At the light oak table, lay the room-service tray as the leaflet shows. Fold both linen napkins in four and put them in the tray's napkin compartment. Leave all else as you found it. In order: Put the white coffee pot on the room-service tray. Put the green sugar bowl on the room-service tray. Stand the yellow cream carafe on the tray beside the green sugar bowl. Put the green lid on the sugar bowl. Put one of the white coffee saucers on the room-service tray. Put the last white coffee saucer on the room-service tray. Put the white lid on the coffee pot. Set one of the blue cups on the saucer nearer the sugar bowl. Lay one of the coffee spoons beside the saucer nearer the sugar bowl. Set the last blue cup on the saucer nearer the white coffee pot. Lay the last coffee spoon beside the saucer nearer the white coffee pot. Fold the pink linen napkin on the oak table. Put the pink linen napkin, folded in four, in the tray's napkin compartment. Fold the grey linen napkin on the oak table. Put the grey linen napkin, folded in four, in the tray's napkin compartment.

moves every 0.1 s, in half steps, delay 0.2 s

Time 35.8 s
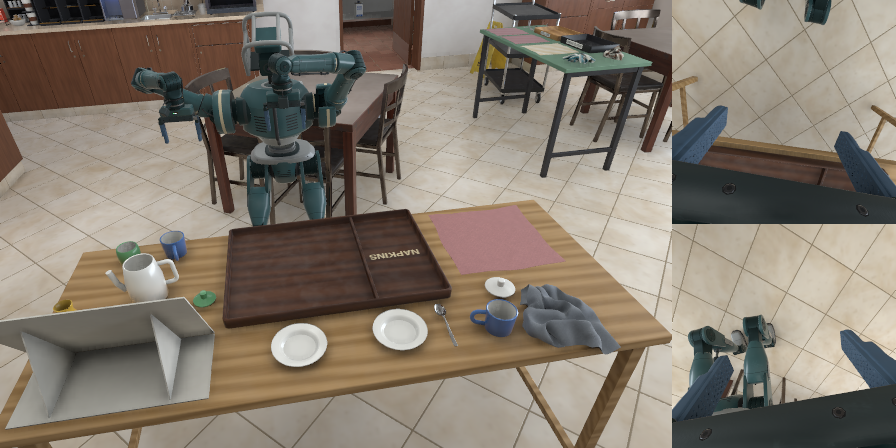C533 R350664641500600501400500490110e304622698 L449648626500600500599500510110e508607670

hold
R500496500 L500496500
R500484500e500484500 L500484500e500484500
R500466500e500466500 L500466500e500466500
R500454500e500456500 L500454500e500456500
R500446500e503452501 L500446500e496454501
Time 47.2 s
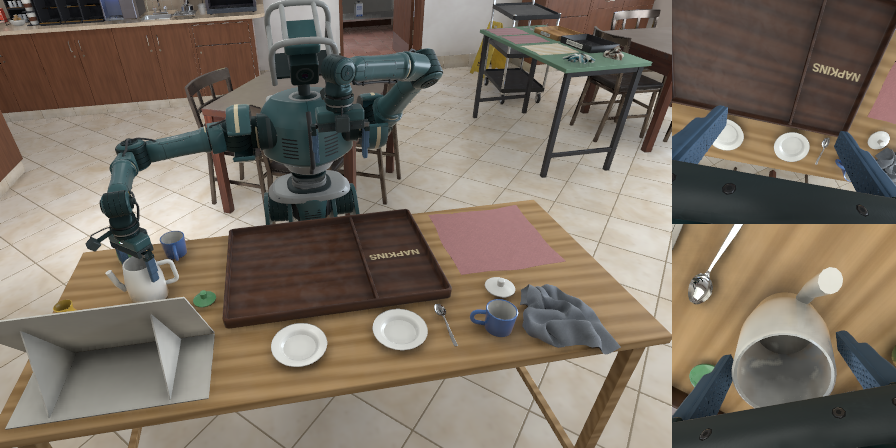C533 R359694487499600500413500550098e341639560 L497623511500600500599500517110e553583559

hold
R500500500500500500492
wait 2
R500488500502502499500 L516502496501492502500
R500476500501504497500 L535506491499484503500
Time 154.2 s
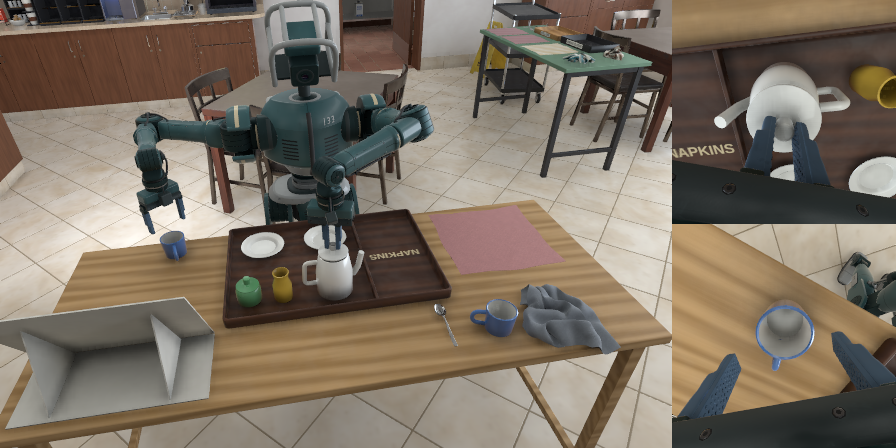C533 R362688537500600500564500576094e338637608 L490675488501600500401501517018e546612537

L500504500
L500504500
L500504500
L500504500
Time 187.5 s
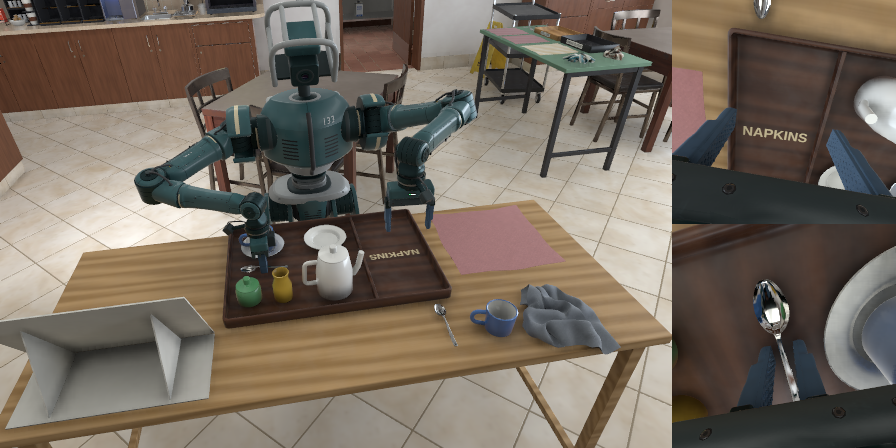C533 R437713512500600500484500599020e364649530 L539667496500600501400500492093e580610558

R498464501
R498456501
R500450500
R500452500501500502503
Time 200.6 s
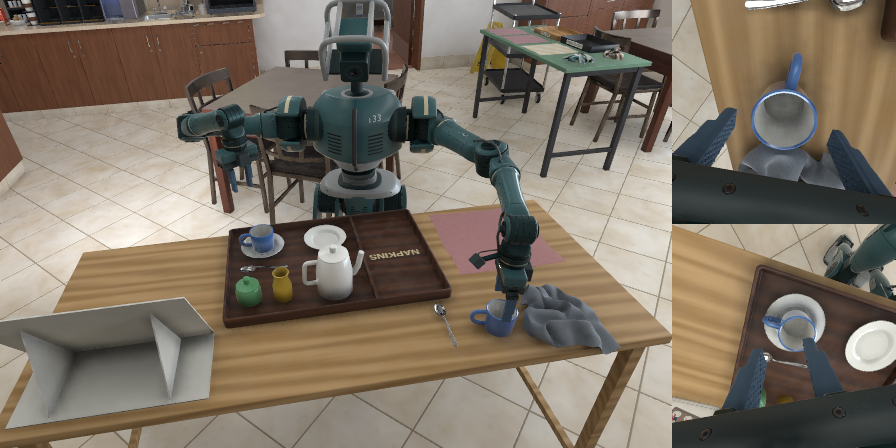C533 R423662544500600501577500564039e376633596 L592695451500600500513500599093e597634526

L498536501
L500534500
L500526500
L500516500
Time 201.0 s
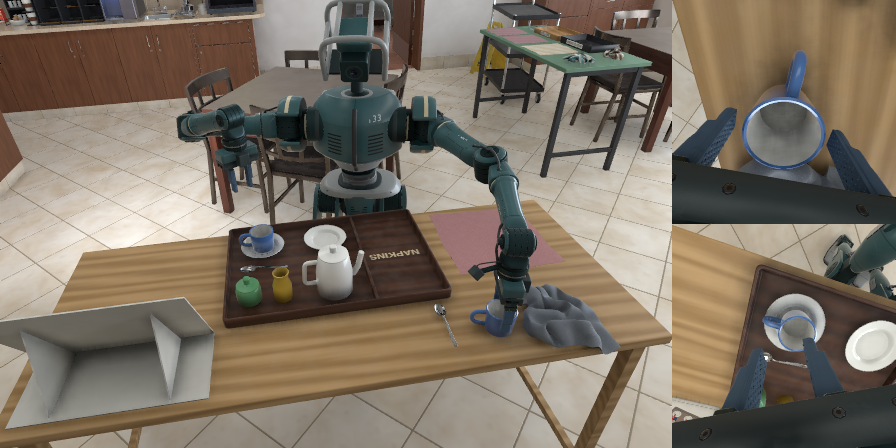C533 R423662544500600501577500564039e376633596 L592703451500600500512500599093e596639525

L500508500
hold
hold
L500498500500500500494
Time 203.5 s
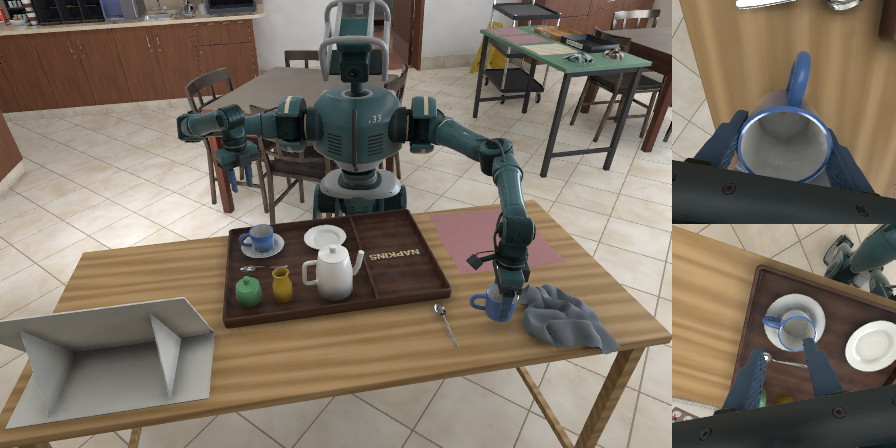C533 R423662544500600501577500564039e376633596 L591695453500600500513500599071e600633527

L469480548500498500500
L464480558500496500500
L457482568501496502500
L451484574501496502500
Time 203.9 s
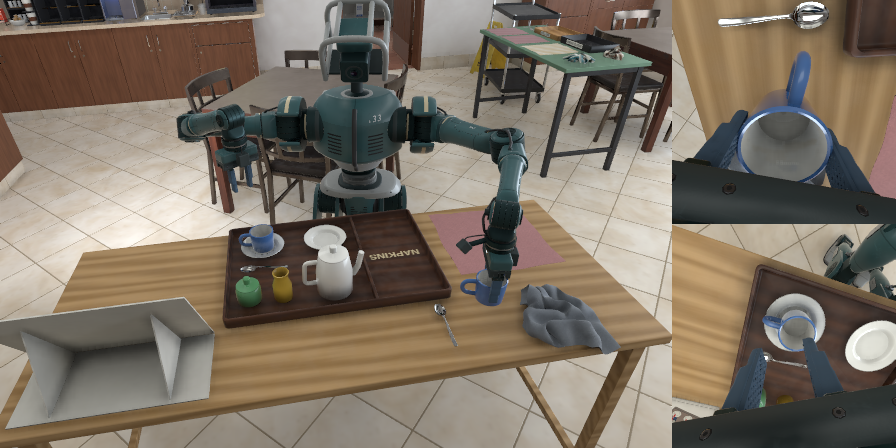C533 R423662544500600501577500564039e376633596 L586690462500600500512500599071e608628532

L444484579500494500500
L441486582502494499500
L439488583503494501500
L439490581501494502500e512486515
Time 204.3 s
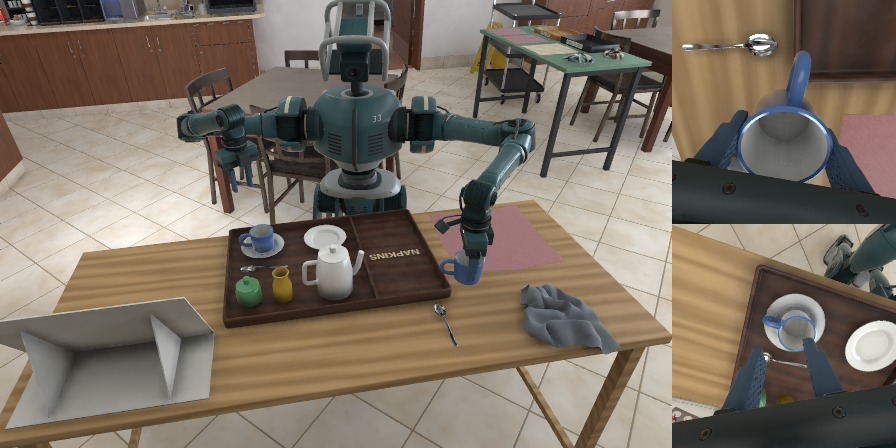C533 R423662544500600501577500564039e376633596 L575686478501600499508501600071e617625539

L437492577e503482507
L438494573502496499500
L439498566502494499500
L439498559
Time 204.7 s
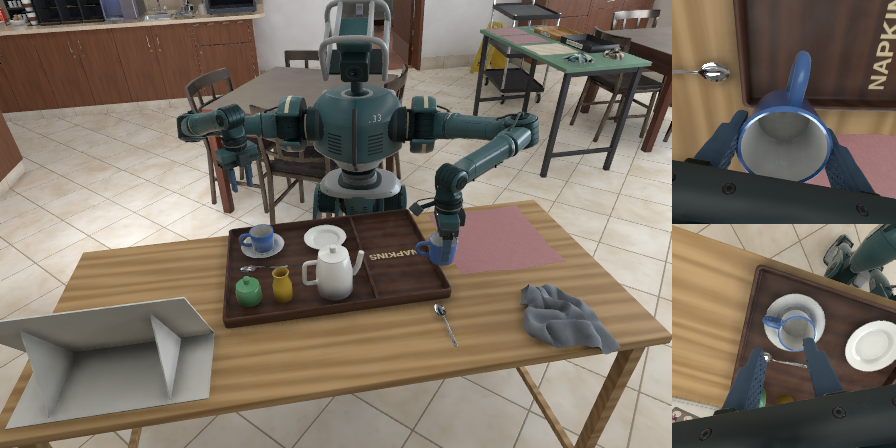C533 R423662544500600501577500564039e376633596 L561685495500600499504501600071e620622542

L438500556501496502500
L434500553501496502500
L430500552501496502500
L427502551502496499500
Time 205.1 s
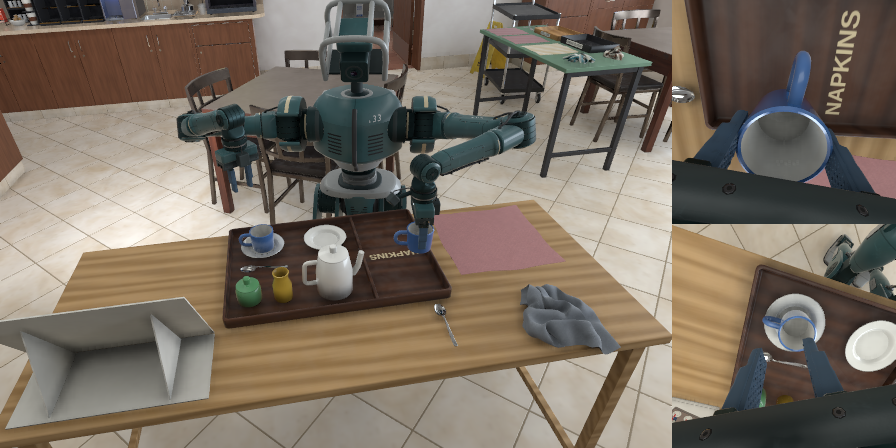C533 R423662544500600501577500564039e376633596 L548685508500600499500501600071e616620540

L425502550502496499500e442482466
L422502549e436482467
L422502547501496502500e432486468
L423504546e429490469
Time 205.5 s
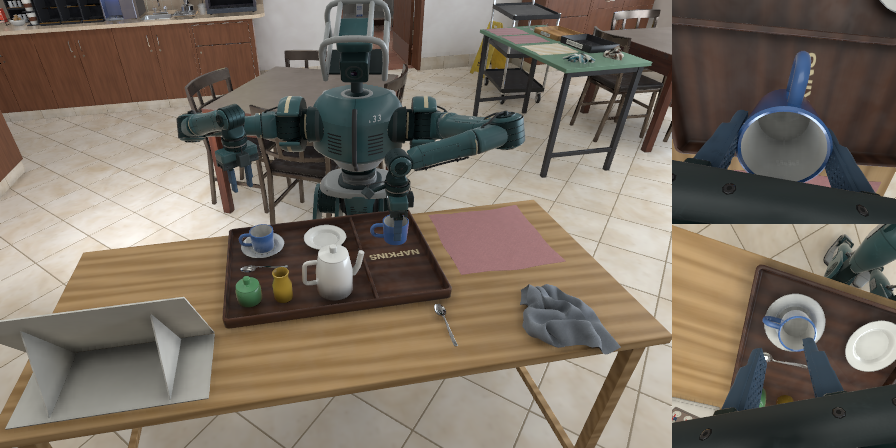C533 R423662544500600501577500564039e376633596 L532685519501600500497500600071e606618533

L425504544500496500500e425490473
L426504541500496500500e421494477
L428506540e425494482
L431506539501496502500
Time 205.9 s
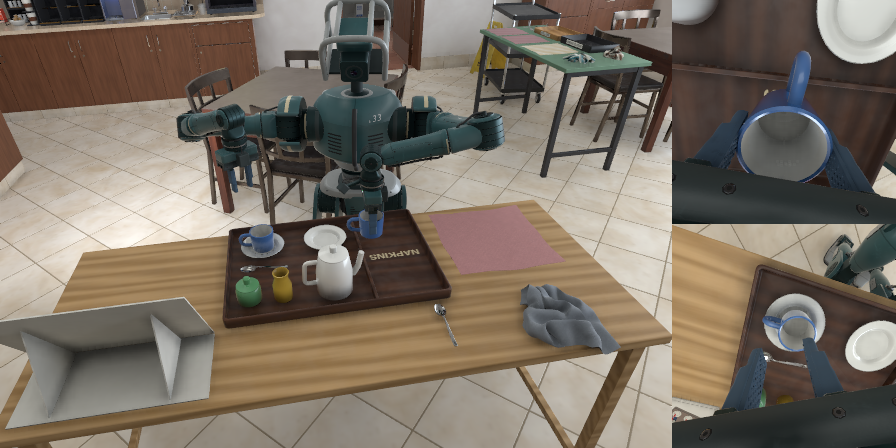C533 R423662544500600501577500564039e376633597 L515686529501600500495500600071e590615526

L436506533
L439508532498498501500
L443510530498498501500
L449514528500496500500
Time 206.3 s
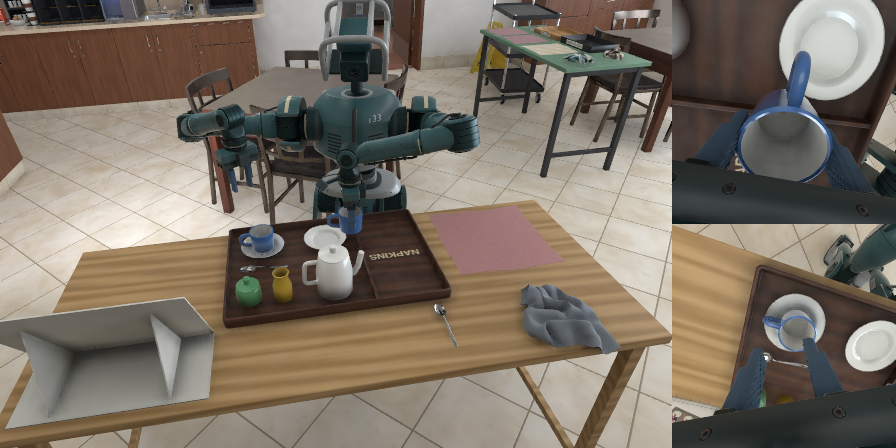C533 R423662544500600501577500564039e376633596 L501688536500600500492500600071e574614523

L451522523
L455528521501498502500
L460528519501498502500
L467526515
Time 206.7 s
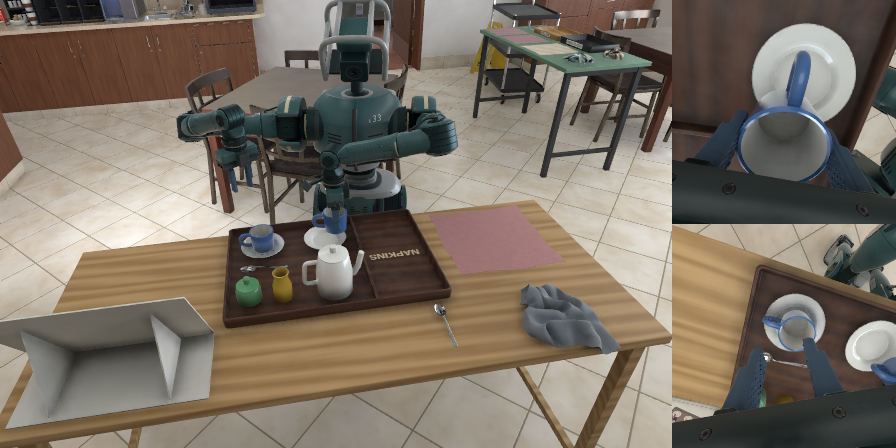C533 R423662544500600501577500564039e376633596 L489692542501600500490500600071e560616523

L475520512500498500500
L484516508
L491508504
hold
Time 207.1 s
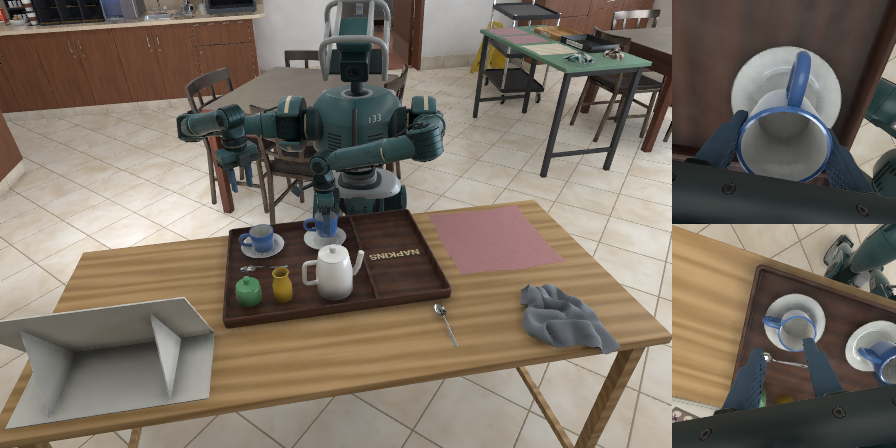C533 R423662544500600501577500564039e376633596 L483697545500600500489500599071e551620523

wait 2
L500502500
L500506500
L500510500
L499510498
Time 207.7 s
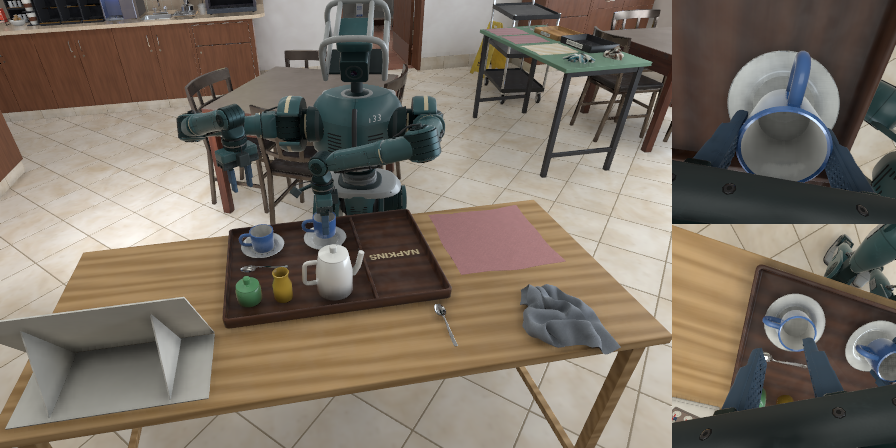C533 R423662544500600501577500564039e376633597 L482698546500600500489500599071e549620523

L497510499
L498510501
L500508500
L499506498
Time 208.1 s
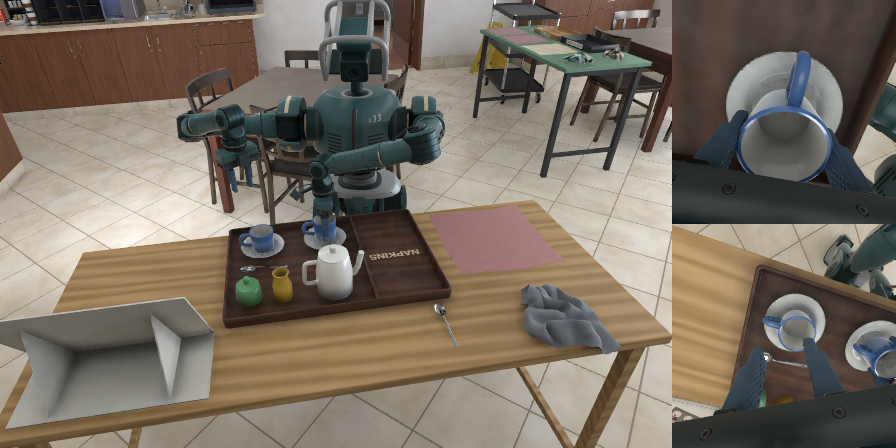C533 R423662544500600501577500564039e376633597 L482701545500600500489500599071e549622523

L499506498
L500506500
L500506500
L500504500
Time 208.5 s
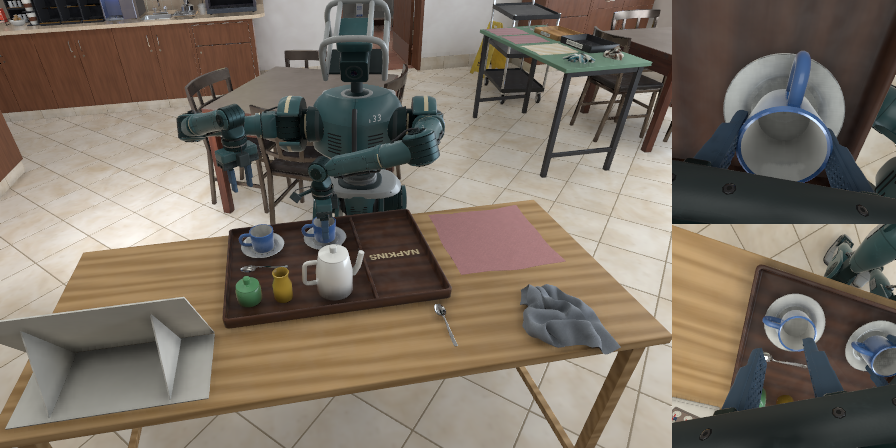C533 R423662544500600501577500564039e376633597 L481702545500600500489500599071e548623523

L500504500
L500504500
L500504500
L500504500
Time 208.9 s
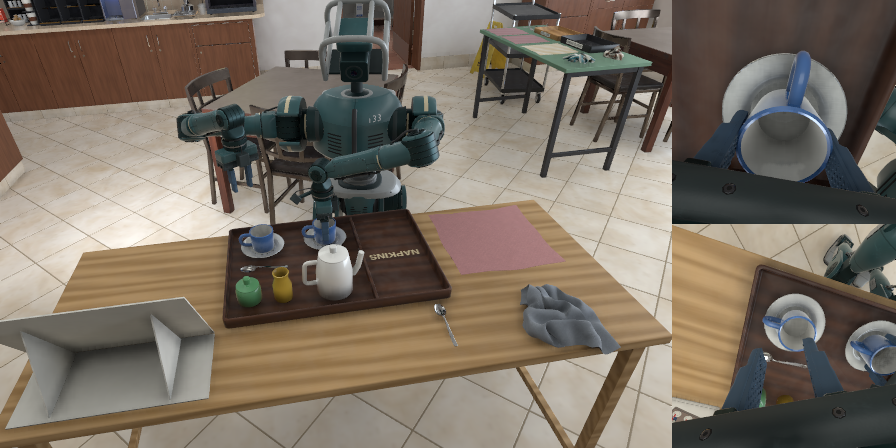C533 R423662544500600501577500564039e376633597 L482704545500600500489500599071e548623523

L500500500
hold
hold
hold
hold
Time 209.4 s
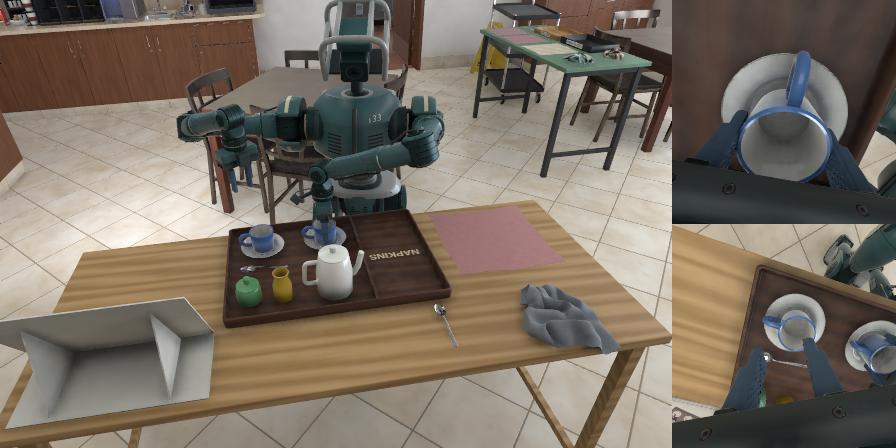C533 R423662544500600501577500564039e376633597 L481704545500600500489500599071e548624523

hold
L500500500500500500518
hold
hold
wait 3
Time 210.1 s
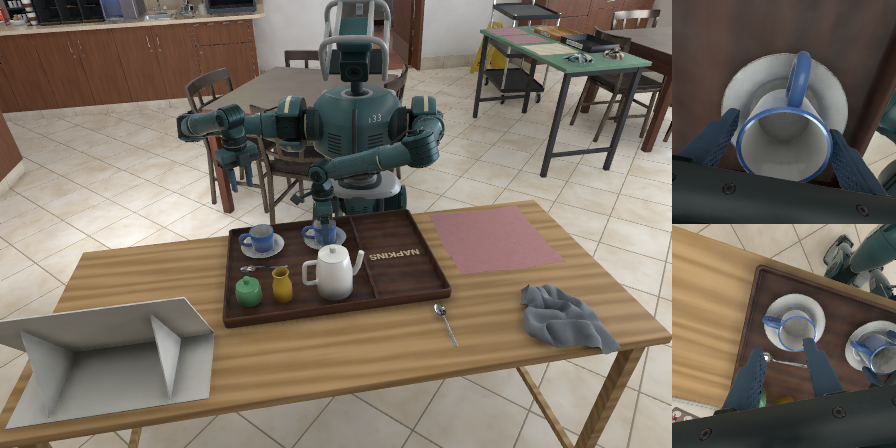C533 R423662544500600501577500564039e376633597 L481704545500600500489500599089e548624523

L500486500
L500472500
L501458502
L503452501
L500452500
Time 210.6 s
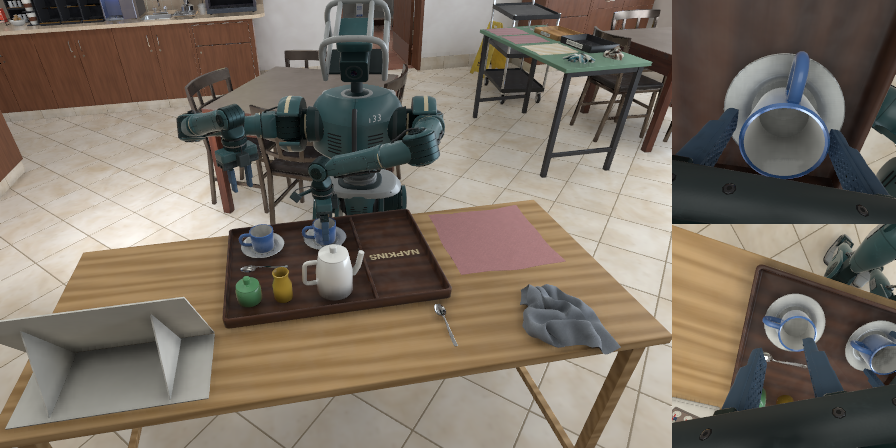C533 R423662544500600501577500564039e376633597 L481701545500600500489500599089e549622523

L502458499
L507468497500502500500
L517476494500504500496
L531480486500508500500
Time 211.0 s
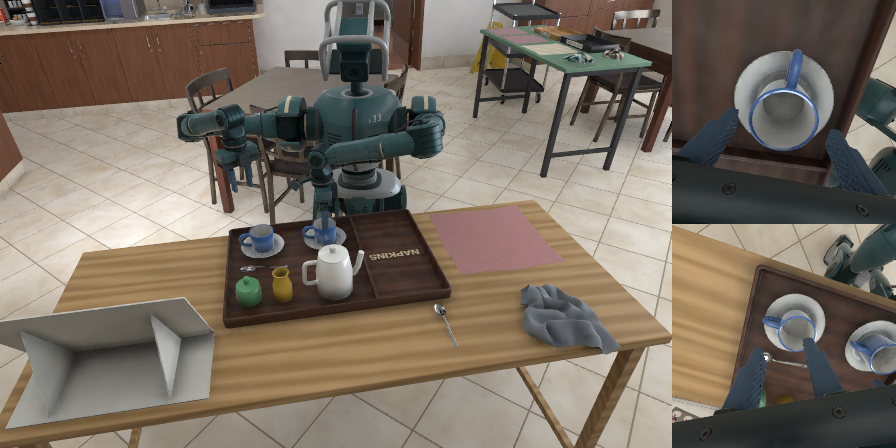C533 R423662544500600501577500564039e376633597 L482691545500600500489500599089e551617523

L549482477500512500494
L566484471500518500500
L578486464500522500494
L587486459500526500500
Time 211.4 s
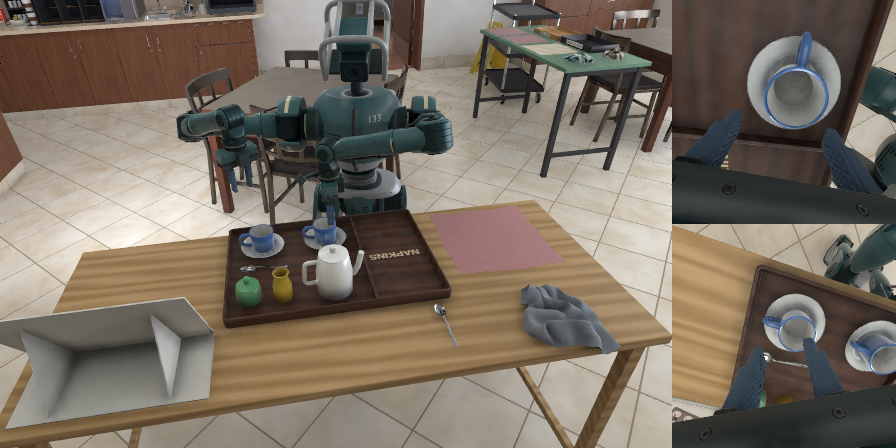C533 R423662544500600501577500564039e376633597 L488686542500600500495500600080e559615523

L592488455500528500494
L591490453500528500500e603504519
L590494449500528500494e597506525
L583494449500530500500
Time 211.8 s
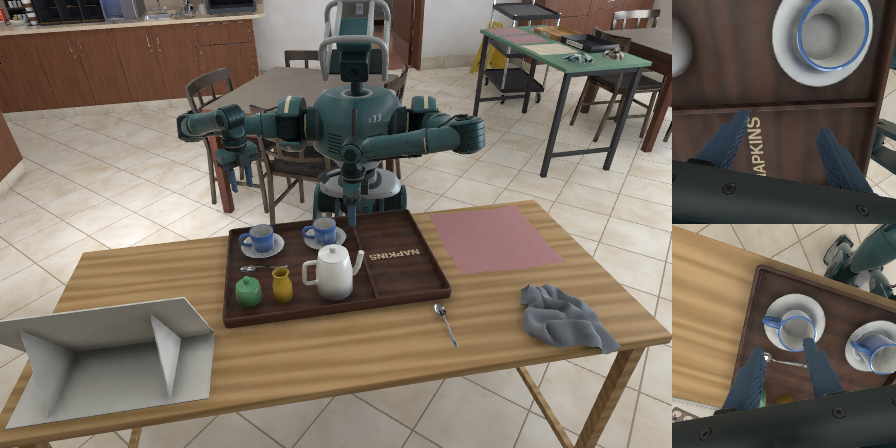C533 R423662544500600501577500564039e376633597 L507683534499600500513500599068e580616524

L576496448501528497495
L566498447499528498500
L555500447500526500495
L550502445500526500500
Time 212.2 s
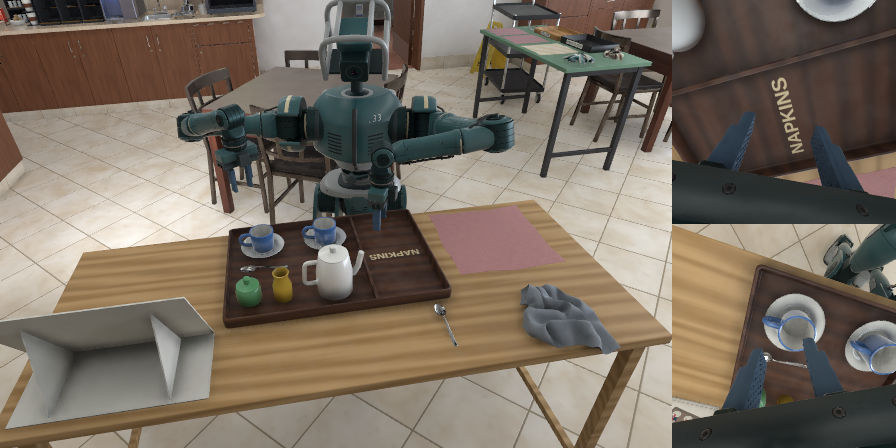C533 R423662544500600501577500564039e376633597 L525682523499600500534500594057e600618529

L548504441499528498495
L549504439499530498500
L549504437500532500495
L547504433498532501500
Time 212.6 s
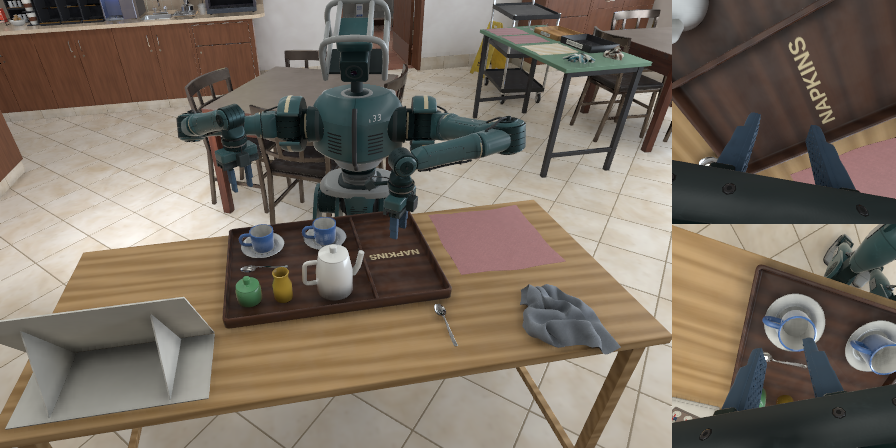C533 R423662544500600501577500564039e376633597 L537682511499600501552500585047e608622533

L545506432498532501496
L540506431500532500500e497504497
L538508430499532498496e494502496
L534508432497532499500
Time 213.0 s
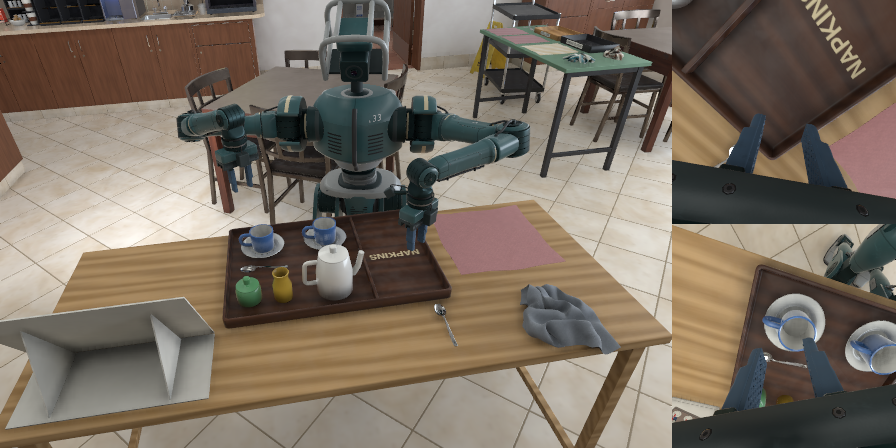C533 R423662544500600501577500564039e376633597 L547683496499600500571500571038e612625535

L531510435500532500500
L525510437500530500500
L520512439498526501497
L515514443498524501500
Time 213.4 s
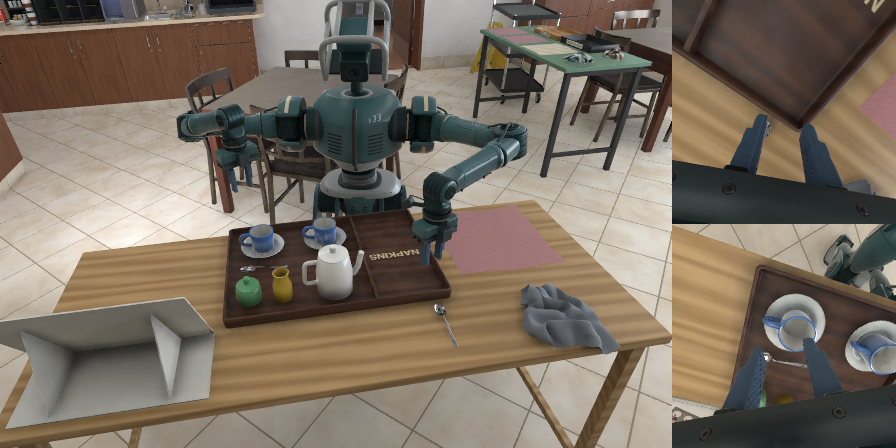C533 R423662544500600501577500564039e376633597 L555685482500600501585500552034e609626533

L512516446497524499500
L508524448499522498500
L509530450500520500500
L508538452498520501500
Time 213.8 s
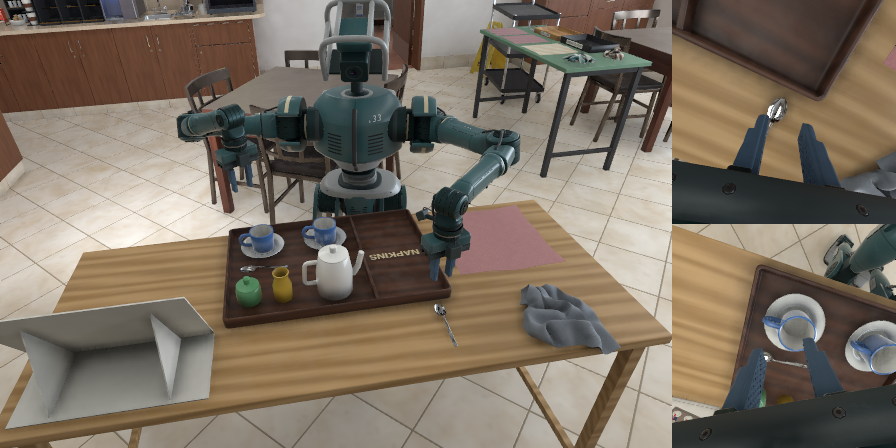C533 R423662544500600501577500564039e376633597 L559688469500600501594500535031e603629529

L506542455498518501500
L506542459499516498500
L504538464499514498500
L502530471498512501500
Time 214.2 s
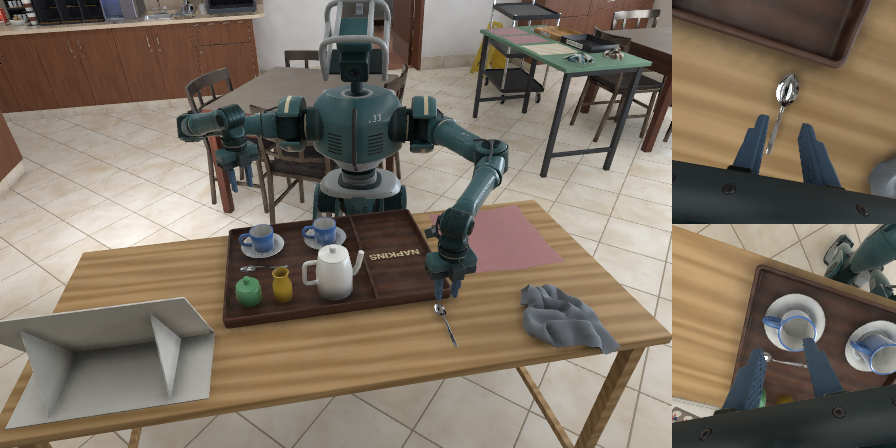C533 R423662544500600501577500564039e376633597 L560696459499600501598500521031e595634525

L501522480498508501500
L501512491
hold
hold
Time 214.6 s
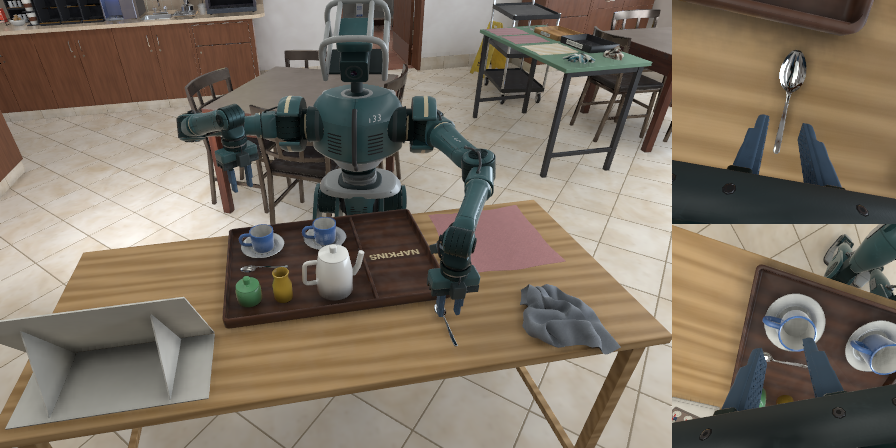C533 R423662544500600501577500564039e376633597 L561703453500600501599500512031e587639522

L500506500500500500497
L500512500500498500500
L501520502
L501524504500496500500
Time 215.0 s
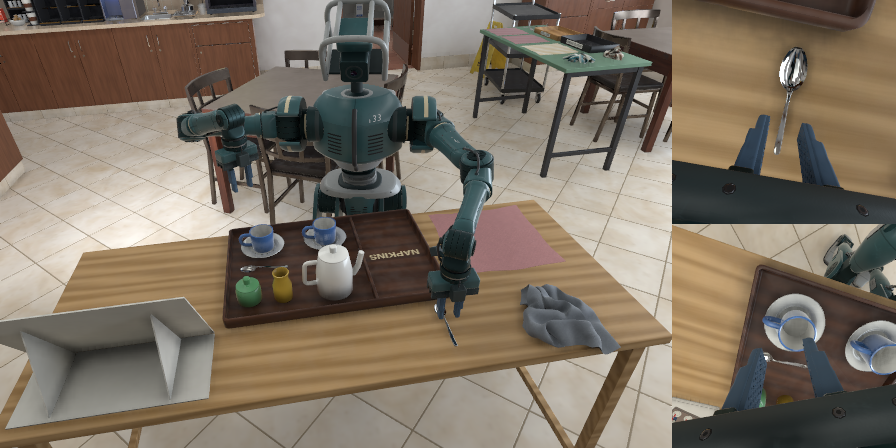C533 R423662544500600501577500564039e376633597 L561704452500600501599500512028e587639522

L501528504
L501526504500496500500
L499520503
L501512502499498498497
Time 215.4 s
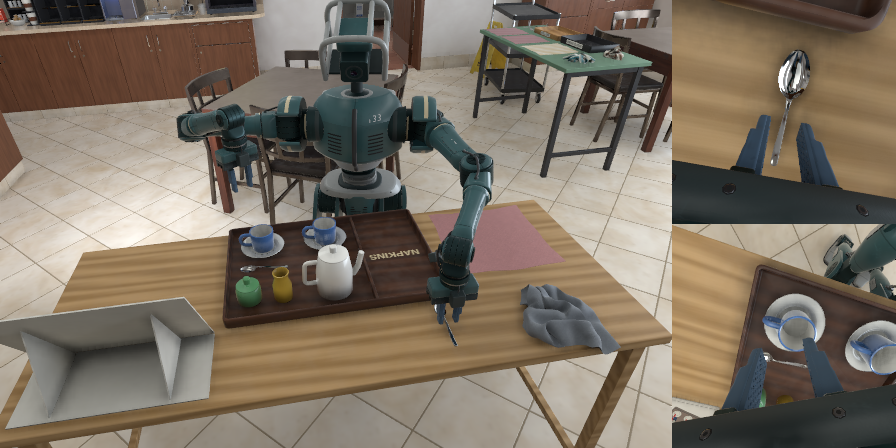C533 R423662544500600501577500564039e376633597 L561709453500600501599500514028e587642522

L500506500
hold
hold
hold
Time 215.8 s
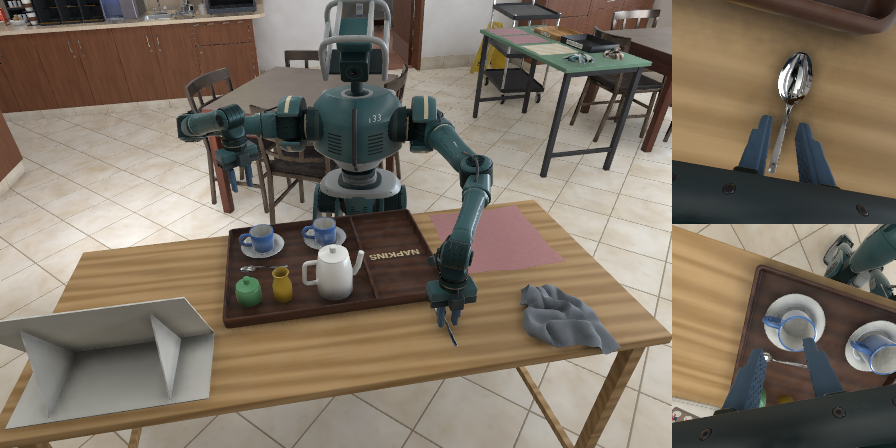C533 R423662544500600501577500564039e376633597 L561712453501600500599499516025e587643522

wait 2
L500500500
L500502500
L500504500
L500506500
L500506500
L500504500
L500504500
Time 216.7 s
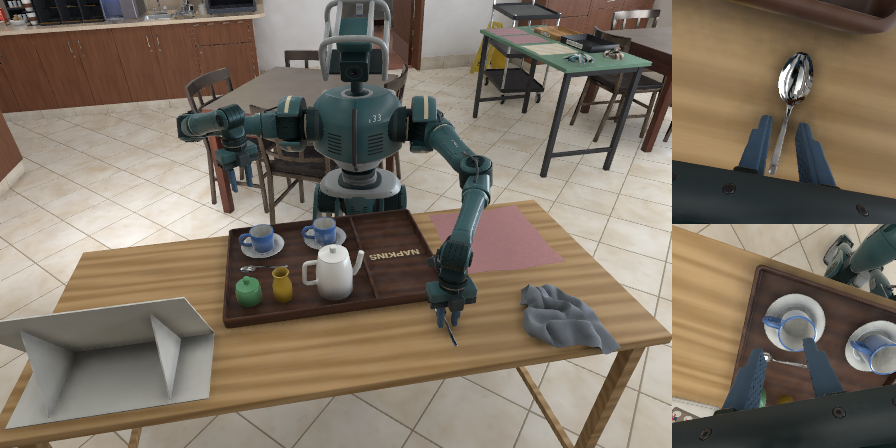C533 R423662544500600501577500564039e376633597 L561712453501600500599499516025e586643522

L500504500
L500506500
L500506500
L500504500
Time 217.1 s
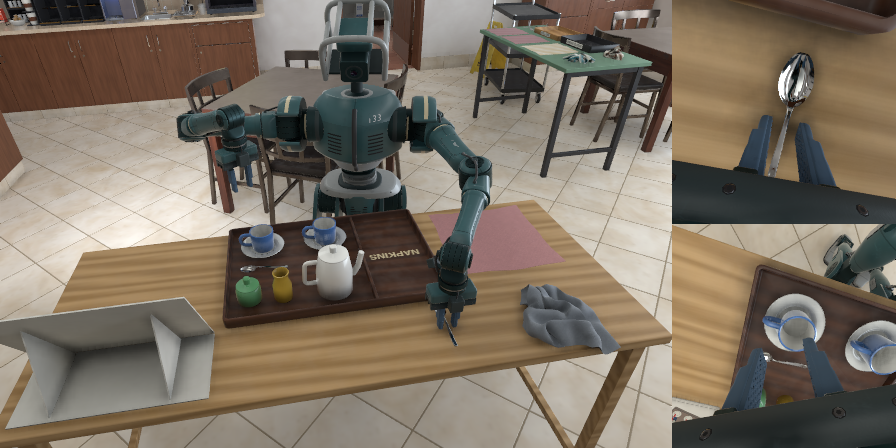C533 R423662544500600501577500564039e376633597 L561713453501600500599499516025e586644522

L500506500
L500500500
hold
hold
hold
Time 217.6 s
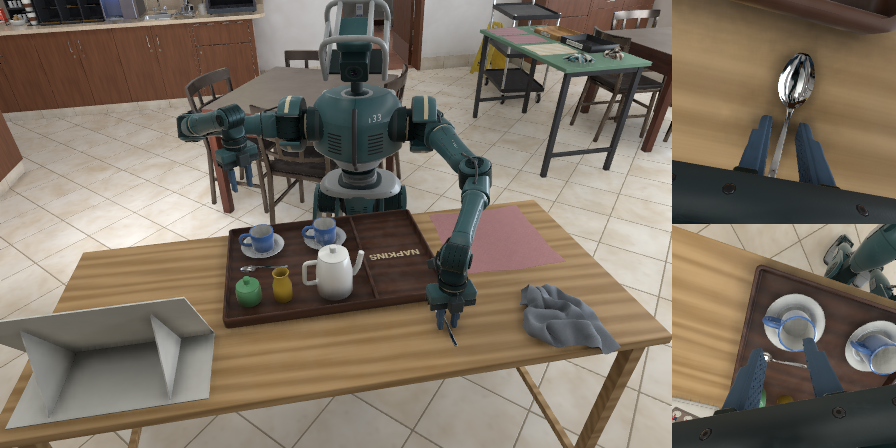C533 R423662544500600501577500564039e376633597 L561714453501600500599499516025e586644522

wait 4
L500498500500500500496
hold
L500500500500500500496
hold
L500500500500500500496
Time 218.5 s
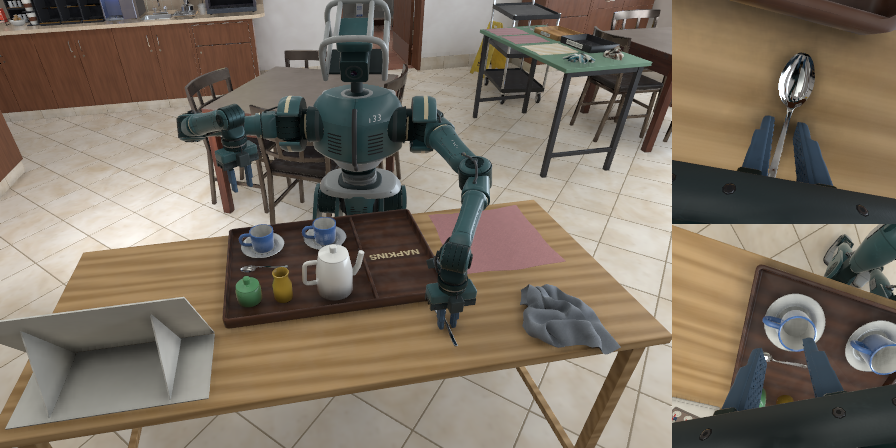C533 R423662544500600501577500564039e376633597 L561714453501600500599499516017e586644522

hold
L500500500500500500496
hold
L500500500500500500497
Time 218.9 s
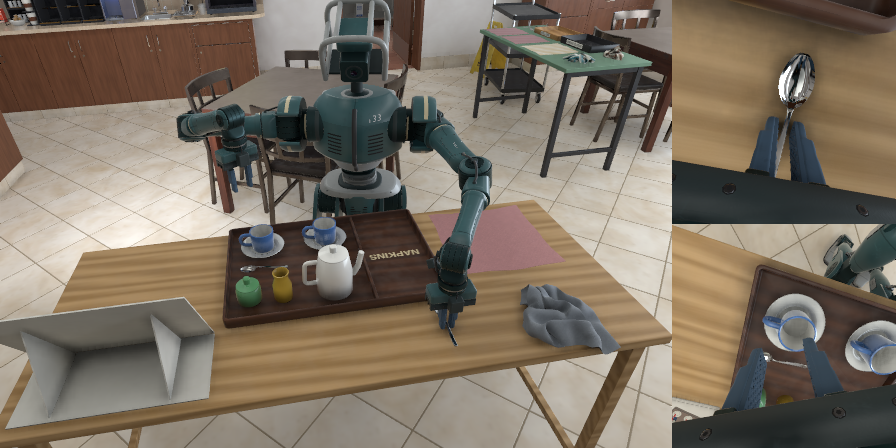C533 R423662544500600501577500564039e376633597 L561714453501600500599499516009e586644522

hold
hold
hold
L500500500500500500497
hold
